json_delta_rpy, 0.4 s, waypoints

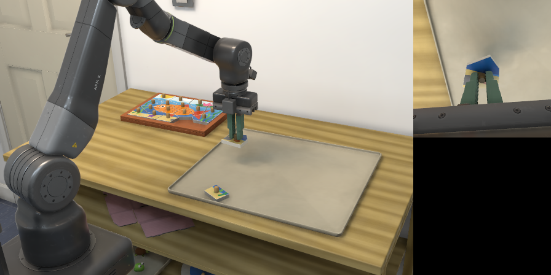R 563 -182 86, 0 0 -100, 5 -100 0, 11. Base. Camera -525 -791 683, 76 49 -44, 52 -85 -5

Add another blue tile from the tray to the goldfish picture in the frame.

{"arm": {"position": {"x": 66.7, "y": 133.2, "z": 1.3}, "rotation": {"roll": 0.1, "pitch": -0.2, "yaw": 4.1}, "grip": 0.07}, "base": {"forward": 0.1, "left": -0.1, "turn_left": 0.0}}
